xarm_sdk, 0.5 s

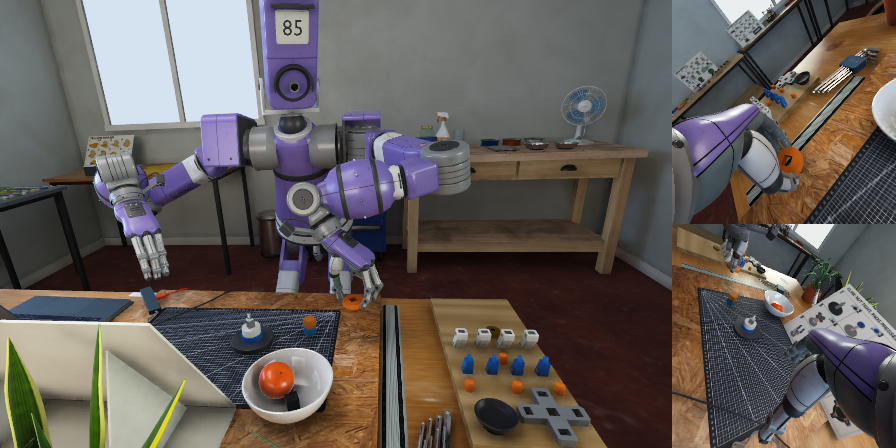R 416 -258 171, 0 -1 -100, 70 71 -1, 96, tips 15 -12 123, 21 106 124, 4 106 125, -13 107 122. L 442 175 107, 1 0 -100, -33 -94 -1, 38, tips 15 -19 124, 24 -72 126, 6 -71 125, -10 -43 56. Base. Camera 1081 223 479, -94 -11 -32, -11 99 -4
right.set_servo_cartesian([416.4, -258.3, 170.8, -179.6, 0.3, 135.4])
right.set_gripper_position(850)
right.move_thumb(15.1, -12.1, 123.0)
right.move_index(21.1, 105.7, 124.2)
right.move_middle(4.0, 106.4, 125.3)
right.move_ring(-12.5, 106.8, 121.6)
left.set_servo_cartesian([441.7, 175.2, 106.8, -179.7, -0.2, -19.5])
left.set_gripper_position(333)
left.move_thumb(15.2, -18.8, 124.2)
left.move_index(23.6, -71.6, 125.7)
left.move_middle(5.9, -71.2, 125.0)
left.move_ring(-10.4, -43.2, 56.2)
base.move(0.0, 0.0, 0.0)

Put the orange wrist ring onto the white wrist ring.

right.set_servo_cartesian([416.4, -258.2, 170.9, -179.7, 0.2, 135.4])
right.move_thumb(14.9, -12.0, 123.1)
right.move_index(21.1, 105.6, 124.3)
right.move_middle(3.9, 106.3, 125.3)
right.move_ring(-12.6, 106.7, 121.6)
left.set_servo_cartesian([456.9, 53.8, 113.6, -180.1, -0.2, -13.9])
left.set_gripper_position(201)
left.move_thumb(16.0, -30.7, 122.3)
left.move_index(22.9, -65.5, 124.4)
left.move_middle(5.9, -67.2, 123.3)
left.move_ring(-10.4, -42.4, 56.7)
base.move(-0.1, 0.0, 0.0)
